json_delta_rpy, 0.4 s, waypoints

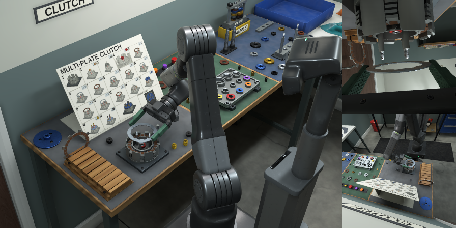R 438 -54 979, -1 94 -33, -100 -1 0, 107. Base. Camera -395 714 1945, 53 -58 -62, -73 -69 2

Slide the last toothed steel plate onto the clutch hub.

{"arm": {"position": {"x": -0.4, "y": -0.1, "z": -3.4}, "rotation": {"roll": -0.3, "pitch": -0.1, "yaw": 0.1}, "grip": 0.73}}
